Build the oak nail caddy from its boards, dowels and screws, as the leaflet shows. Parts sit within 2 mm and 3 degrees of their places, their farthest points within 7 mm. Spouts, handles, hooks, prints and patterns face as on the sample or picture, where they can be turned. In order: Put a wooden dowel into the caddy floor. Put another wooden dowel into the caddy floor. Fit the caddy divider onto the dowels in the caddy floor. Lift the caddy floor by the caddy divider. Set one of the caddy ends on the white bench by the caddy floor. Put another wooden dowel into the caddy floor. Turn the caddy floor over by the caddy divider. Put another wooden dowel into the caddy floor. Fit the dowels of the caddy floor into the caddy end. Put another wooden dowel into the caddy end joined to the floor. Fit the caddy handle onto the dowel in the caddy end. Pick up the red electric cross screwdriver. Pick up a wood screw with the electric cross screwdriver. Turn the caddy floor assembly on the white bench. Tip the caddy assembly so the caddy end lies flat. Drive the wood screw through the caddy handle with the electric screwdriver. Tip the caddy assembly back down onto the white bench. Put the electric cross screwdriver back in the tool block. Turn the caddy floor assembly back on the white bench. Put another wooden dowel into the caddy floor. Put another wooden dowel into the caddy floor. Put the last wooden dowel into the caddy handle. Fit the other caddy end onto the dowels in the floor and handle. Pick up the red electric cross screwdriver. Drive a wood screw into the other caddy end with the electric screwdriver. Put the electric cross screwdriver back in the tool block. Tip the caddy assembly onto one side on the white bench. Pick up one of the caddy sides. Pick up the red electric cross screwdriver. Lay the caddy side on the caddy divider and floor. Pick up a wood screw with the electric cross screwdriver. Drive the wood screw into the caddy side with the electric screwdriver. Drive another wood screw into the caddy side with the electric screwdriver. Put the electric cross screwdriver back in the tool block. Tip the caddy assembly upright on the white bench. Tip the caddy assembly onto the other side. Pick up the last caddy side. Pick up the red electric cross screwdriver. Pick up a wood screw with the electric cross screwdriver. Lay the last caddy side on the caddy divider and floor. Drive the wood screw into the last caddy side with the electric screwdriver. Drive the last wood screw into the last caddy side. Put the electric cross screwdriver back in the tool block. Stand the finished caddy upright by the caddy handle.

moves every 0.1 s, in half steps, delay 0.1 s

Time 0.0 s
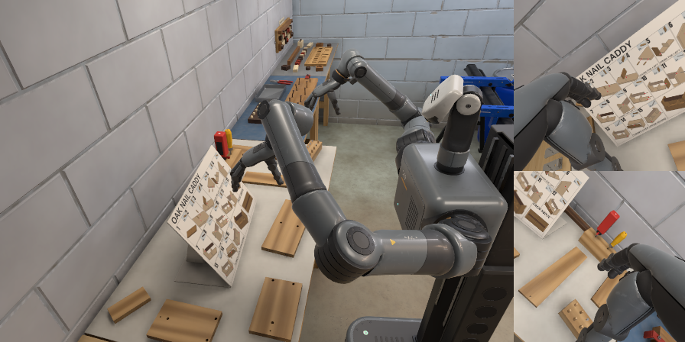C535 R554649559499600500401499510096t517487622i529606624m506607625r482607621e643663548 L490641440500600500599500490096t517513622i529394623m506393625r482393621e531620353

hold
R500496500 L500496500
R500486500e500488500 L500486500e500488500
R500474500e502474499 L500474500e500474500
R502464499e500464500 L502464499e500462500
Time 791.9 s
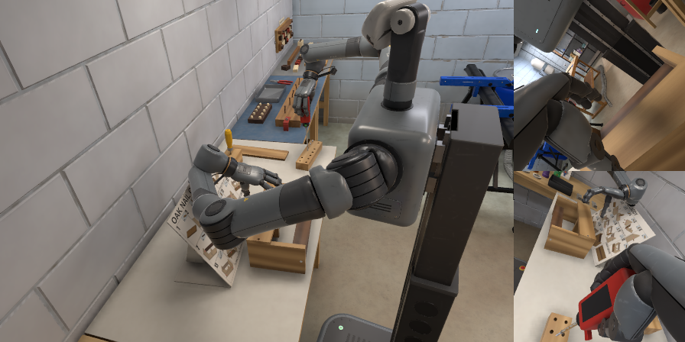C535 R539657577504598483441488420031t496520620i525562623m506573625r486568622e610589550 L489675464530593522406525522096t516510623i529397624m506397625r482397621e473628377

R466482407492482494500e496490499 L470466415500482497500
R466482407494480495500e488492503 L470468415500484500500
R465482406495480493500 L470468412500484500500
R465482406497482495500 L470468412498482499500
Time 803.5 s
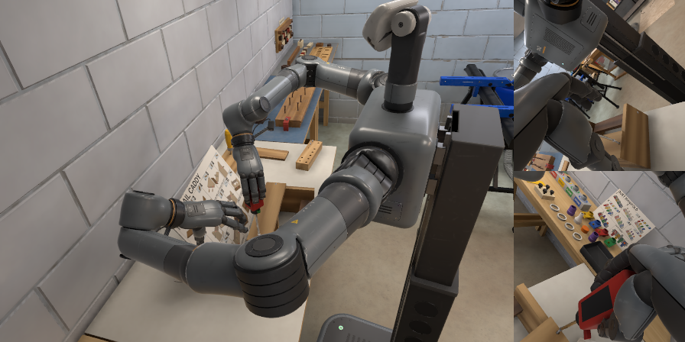C535 R489648435503599490514490402031t495519620i525561623m506572624r486567622e536599532 L466649398517593533406526477096t516510623i529397624m506397625r482397621e498598325

hold
hold
hold
hold
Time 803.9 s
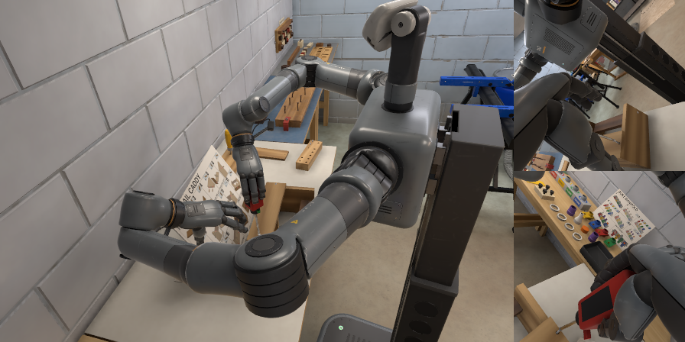C535 R489648435503599490515490402031t495519620i525561623m506572624r486567622e536599532 L466649398517593533406526477096t516510623i529397624m506397625r482397621e498598325

hold
hold
hold
hold
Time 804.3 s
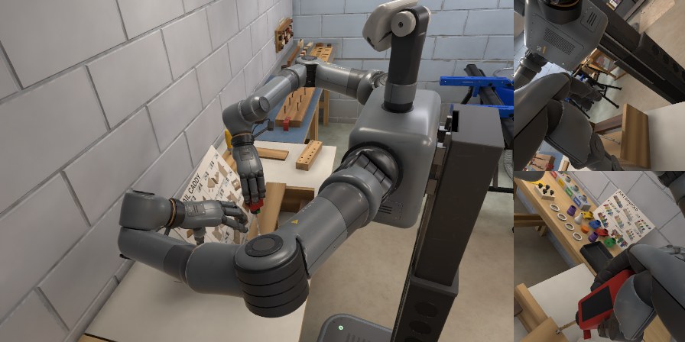C535 R489648435503599490515490402031t495519620i525561623m506572624r486567622e536599532 L466649398517593533406526477096t516510623i529397624m506397625r482397621e498598325

hold
hold
hold
hold
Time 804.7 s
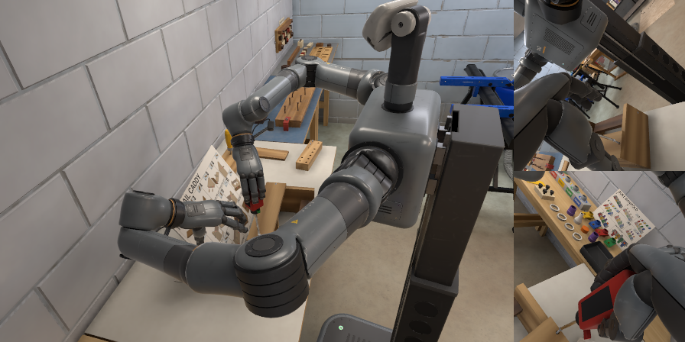C535 R489648435503599490515490402031t495519620i525561623m506572624r486567622e536599532 L466649398517593533406526477096t516510623i529397624m506397625r482397621e498598325

hold
hold
hold
hold
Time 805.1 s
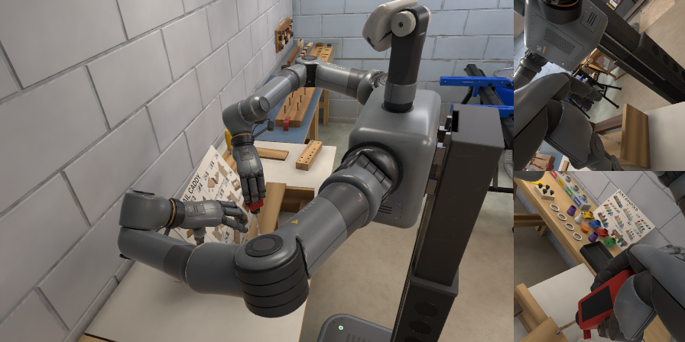C535 R489648435503599490515490402031t495519620i525561623m506572624r486567622e536599532 L466649398517593533406526477096t516510623i529397624m506397625r482397621e498598325

hold
hold
hold
hold
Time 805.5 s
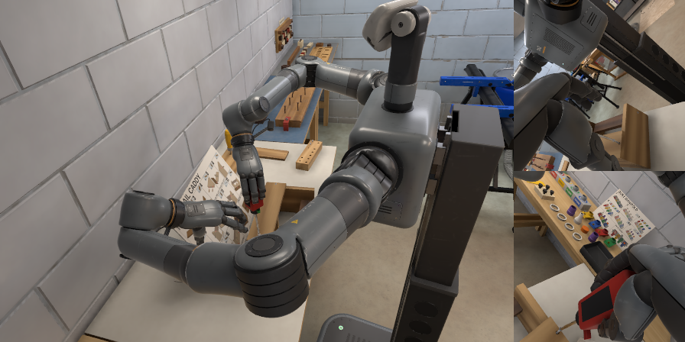C535 R489648435503599490515490402031t495519620i525561623m506572624r486567622e536599532 L466649398517593533406526477096t516510623i529397624m506397625r482397621e498598325

hold
hold
hold
hold
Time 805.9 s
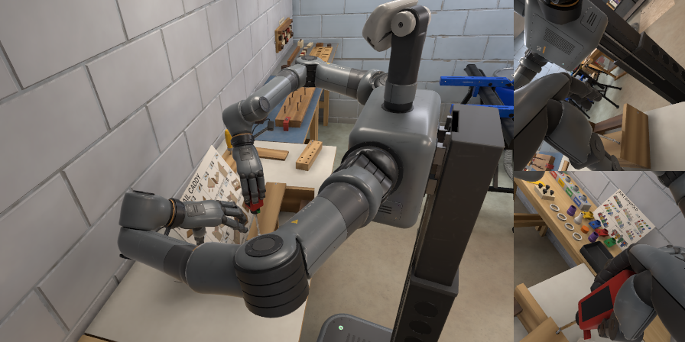C535 R489648435503599490515490402031t495519620i525561623m506572624r486567622e536599532 L466649398517593533406526477096t516510623i529397624m506397625r482397621e498598325

hold
hold
hold
hold
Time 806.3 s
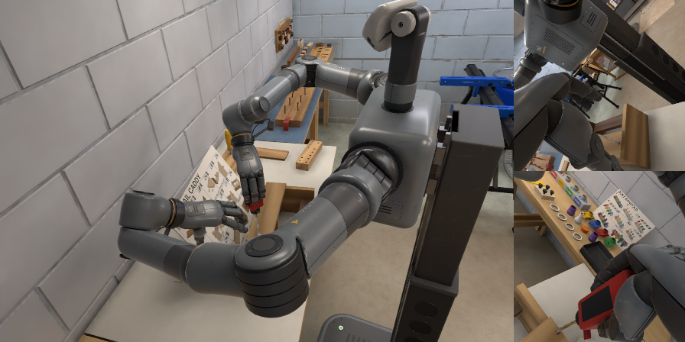C535 R489648435503599490515490402031t495519620i525561623m506572624r486567622e536599532 L466649398517593533406526477096t516510623i529397624m506397625r482397621e498598325

hold
hold
hold
hold
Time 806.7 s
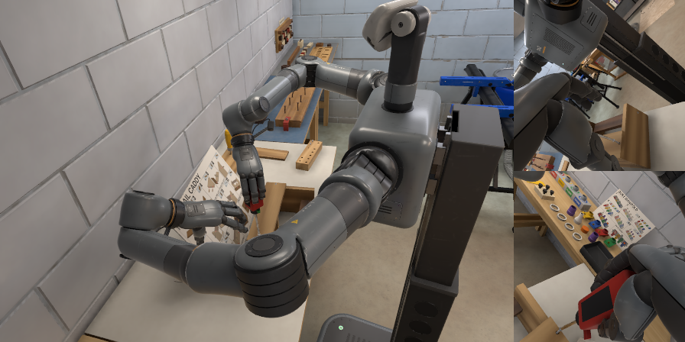C535 R489648435503599490515490402031t495519620i525561623m506572624r486567622e536599532 L466649398517593533406526477096t516510623i529397624m506397625r482397621e498598325

hold
hold
hold
hold
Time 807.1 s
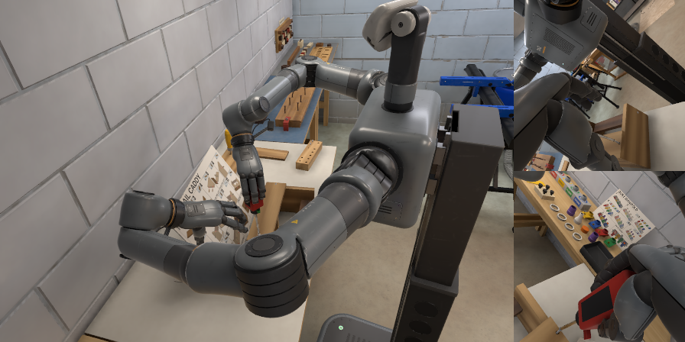C535 R489648435503599490515490402031t495519620i525561623m506572624r486567622e536599532 L466649398517593533406526477096t516510623i529397624m506397625r482397621e498598325

hold
hold
hold
hold
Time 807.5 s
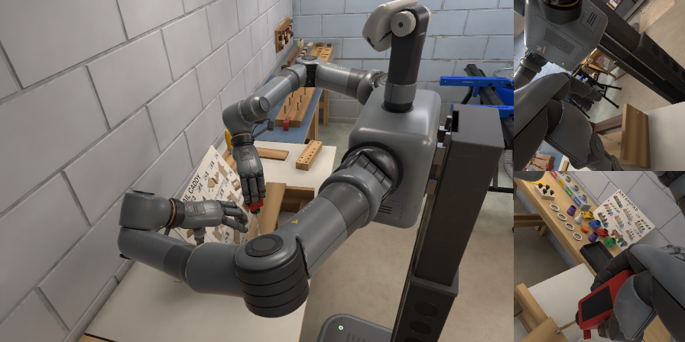C535 R489648435503599490515490402031t495519620i525561623m506572624r486567622e536599532 L466649398517593533406526477096t516510623i529397624m506397625r482397621e498598325

hold
hold
hold
hold
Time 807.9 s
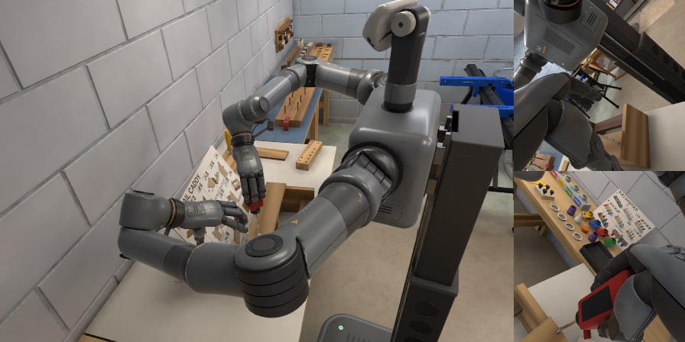C535 R489648435503599490515490402031t495519620i525561623m506572624r486567622e536599532 L466649398517593533406526477096t516510623i529397624m506397625r482397621e498598325

hold
hold
hold
hold
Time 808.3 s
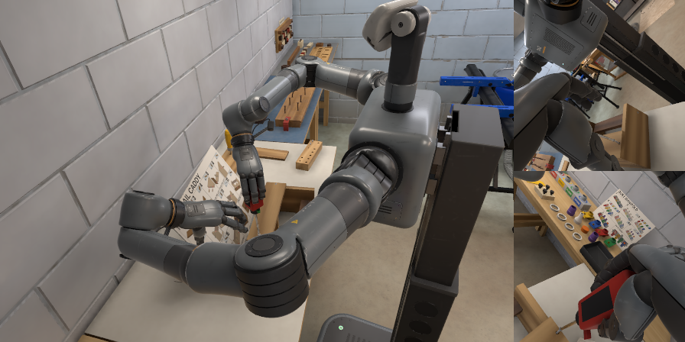C535 R489648435503599490515490402031t495519620i525561622m506572624r486567622e536599532 L466649398517593533406526477096t516510623i529397624m506397625r482397621e498598325

hold
hold
hold
hold
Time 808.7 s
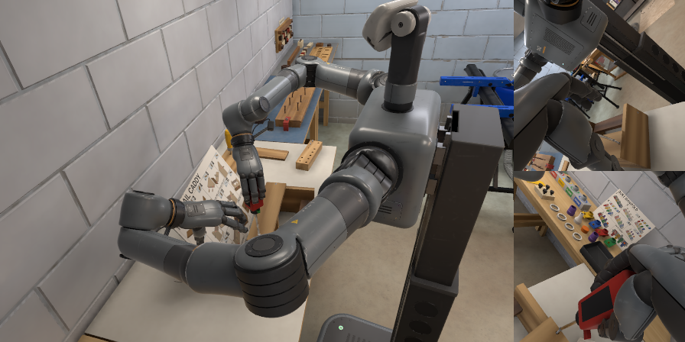C535 R489648435503599490515490402031t495519620i525561622m506572624r486567622e536599532 L466649398517593533406526477096t516510623i529397624m506397625r482397621e498598325

hold
hold
hold
hold
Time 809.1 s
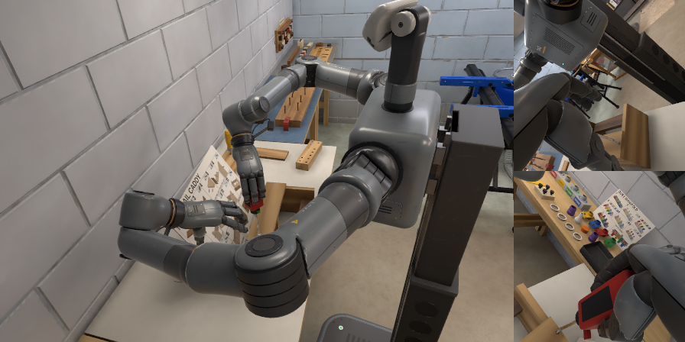C535 R489648435503599490515490402031t495519620i525561622m506572624r486567622e536599532 L466649398517593533406526477096t516510623i529397624m506397625r482397621e498598325

hold
hold
hold
R500508503
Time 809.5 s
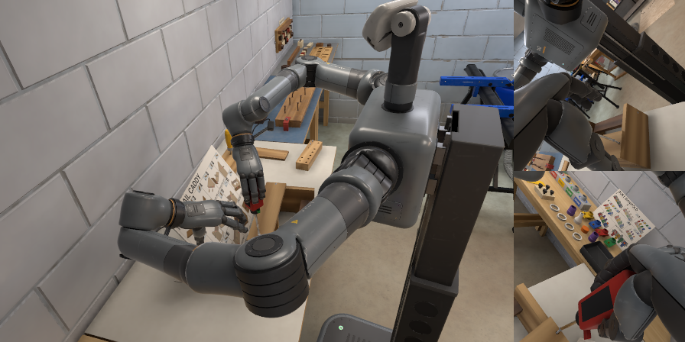C535 R489648435503599490515490402031t495519620i525561622m506572624r486567622e536599532 L466649398517593533406526477096t516510623i529397624m506397625r482397621e498598325

hold
hold
hold
hold
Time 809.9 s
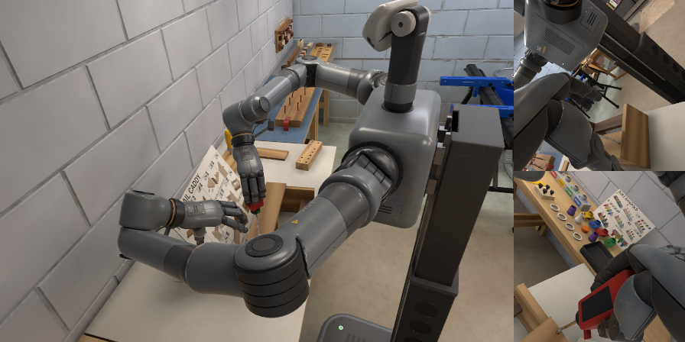C535 R489648435503599490515490402031t495519620i525561622m506572624r486567622e536599532 L466649398517593533406526477096t516510623i529397624m506397625r482397621e498598325

hold
hold
hold
hold
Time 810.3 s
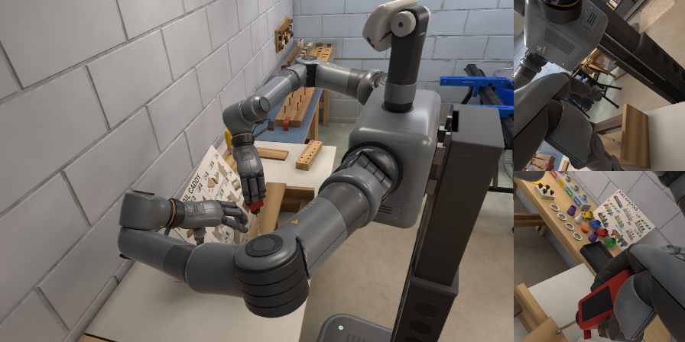C535 R489648435503599490515490402031t495519620i525561622m506572624r486567622e536599532 L466649398517593533406526477096t516510623i529397624m506397625r482397621e498598325

hold
hold
hold
hold
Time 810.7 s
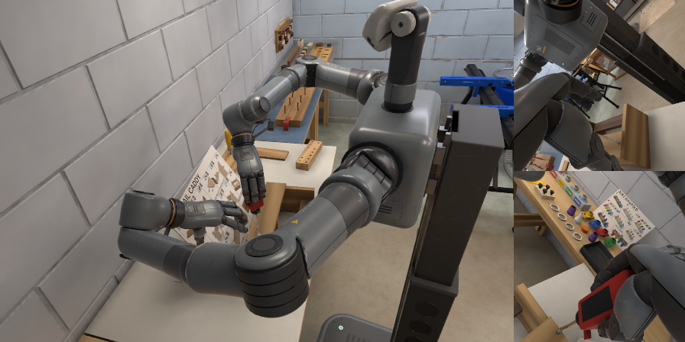C535 R489648435503599490515490402031t495519620i525561622m506572624r486567622e536599532 L466649398517593533406526477096t516510623i529397624m506397625r482397621e498598325

hold
hold
Rt522551480i498476488r501491497
hold
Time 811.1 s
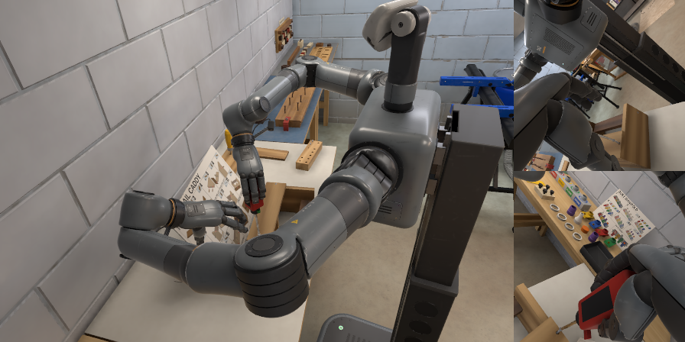C535 R489648435503599490515490402031t495519620i525561622m506572624r486567622e536599532 L466649398517593533406526477096t516510623i529397624m506397625r482397621e498598325

hold
hold
hold
hold
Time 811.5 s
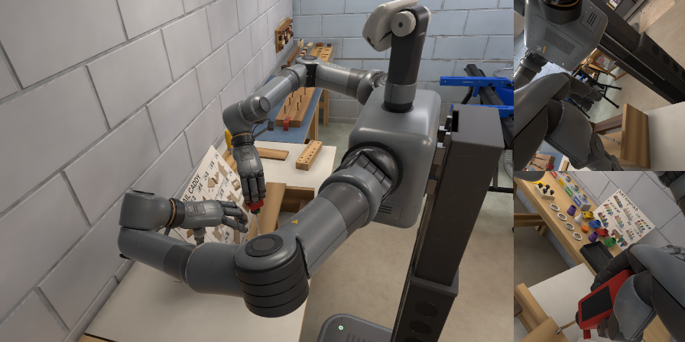C535 R489648435503599490514490402031t496519620i525561623m506572624r486567622e536599532 L466649398517593533406526477096t516510623i529397624m506397625r482397621e498598325

hold
hold
hold
hold
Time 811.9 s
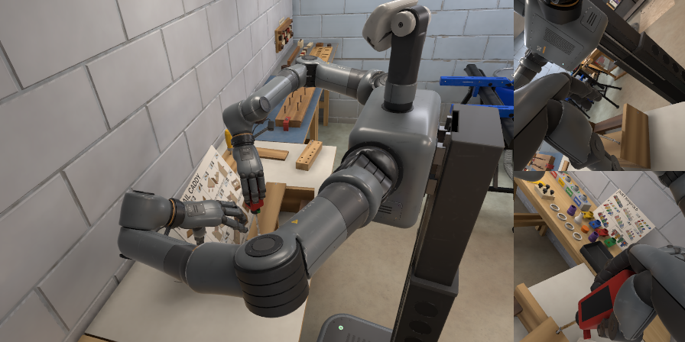C535 R489648435503599490514490402031t496519620i525562623m506572624r486567622e536599532 L466649398517593533406526477096t516510623i529397624m506397625r482397621e498598325

hold
hold
hold
hold
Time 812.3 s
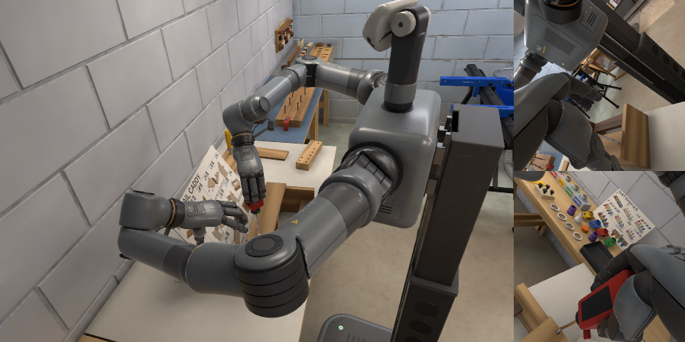C535 R489648435503599490515490402031t496519620i525562623m506572624r486567622e536599532 L466649398517593533406526477096t516510623i529397624m506397625r482397621e498598325

hold
hold
hold
hold
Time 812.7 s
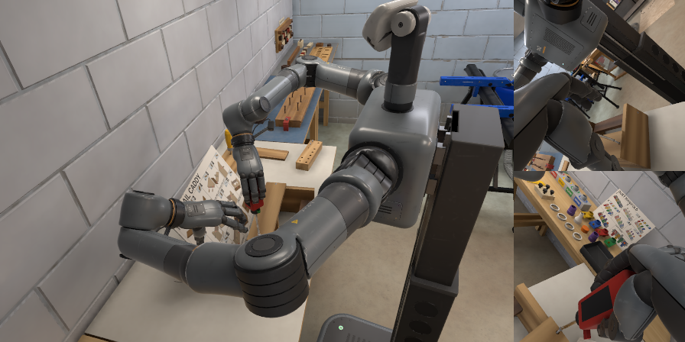C535 R489648435503599490515490402031t496519620i525561623m506572624r486567622e536599532 L466649398517593533406526477096t516510623i529397624m506397625r482397621e498598325

hold
hold
hold
hold
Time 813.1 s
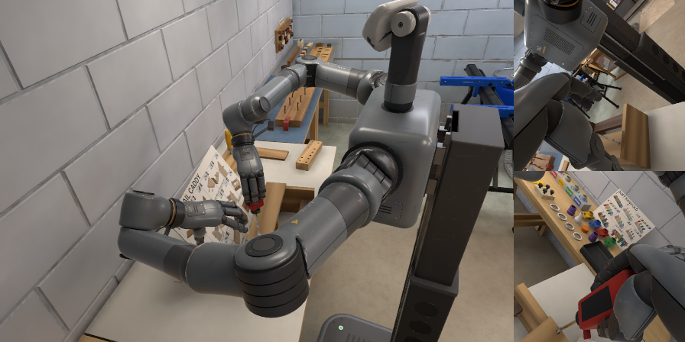C535 R489648435503599490514490402031t496519620i525562623m506572624r486567622e536599532 L466649398517593533406526477096t516510623i529397624m506397625r482397621e498598325

hold
hold
Rt520551480r501492498
hold
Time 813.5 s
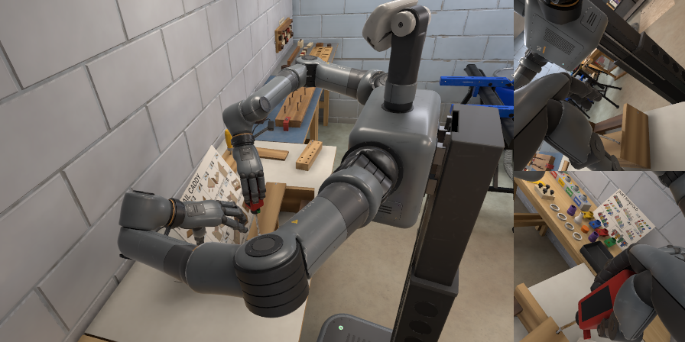C535 R489648435503599490515490402031t496519620i525562623m506572624r486567622e536599532 L466649398517593533406526477096t516510623i529397624m506397625r482397621e498598325

hold
hold
hold
hold
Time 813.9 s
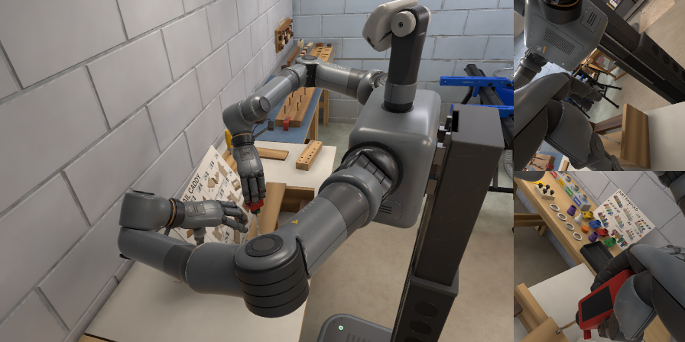C535 R489648435503599490514490402031t495519620i525561623m506572624r486567622e536599532 L466649398517593533406526477096t516510623i529397624m506397625r482397621e498598325

hold
hold
hold
hold
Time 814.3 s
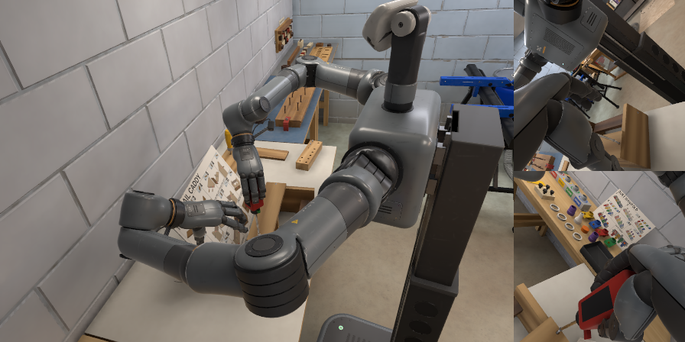C535 R489648435503599490515490402031t495519620i525561623m506572624r486567622e536599532 L466649398517593533406526477096t516510623i529397624m506397625r482397621e498598325

hold
hold
hold
hold
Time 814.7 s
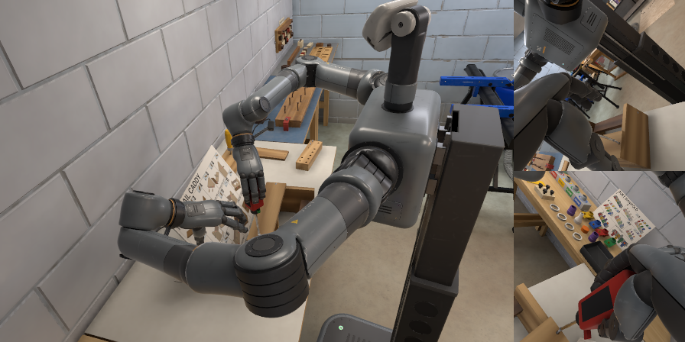C535 R489648435503599490515490402031t495519620i525561623m506572624r486567622e536599532 L466649398517593533406526477096t516510623i529397624m506397625r482397621e498598325

hold
R498508503
hold
R498508503
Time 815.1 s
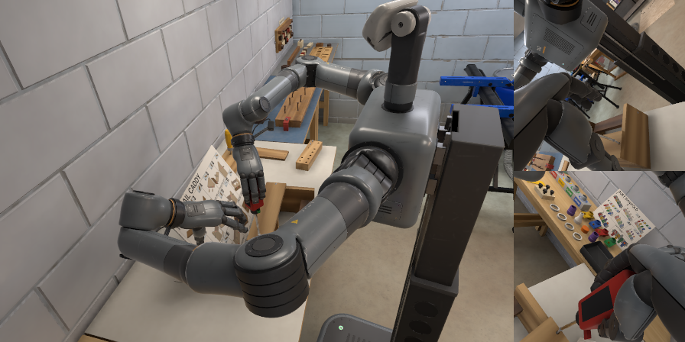C535 R489648435503599490514490402031t495519620i525561623m506572624r486567622e536599532 L466649398517593533406526477096t516510623i529397624m506397625r482397621e498598325

hold
R498508503
R495508503
hold
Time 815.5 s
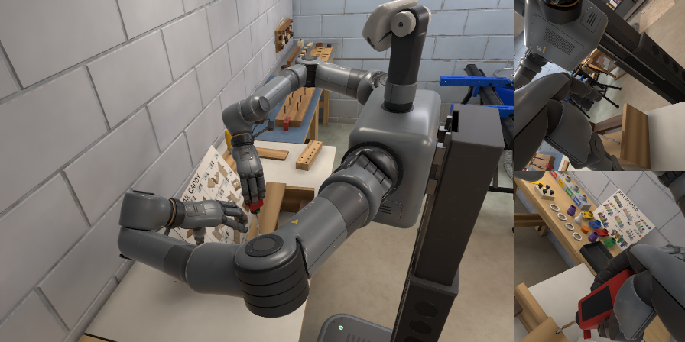C535 R489648435503599490515490402031t495519620i525561623m506572624r486567622e536599532 L466649398517593533406526477096t516510623i529397624m506397625r482397621e498598325

hold
R498510503
hold
hold
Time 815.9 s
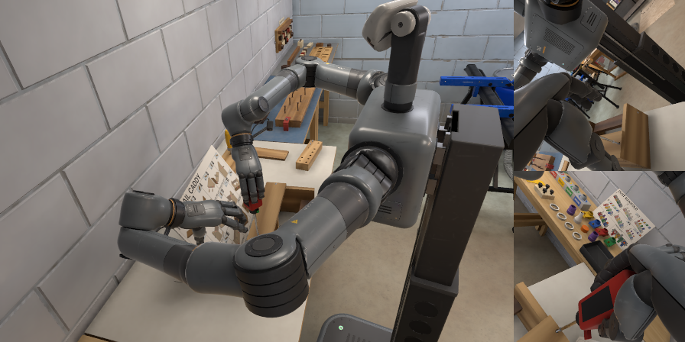C535 R488648435503599490514490402031t495519620i525561622m506572624r486567622e536599532 L466649398517593533406526477096t516510623i529397624m506397625r482397621e498598325

hold
hold
R498510503
hold
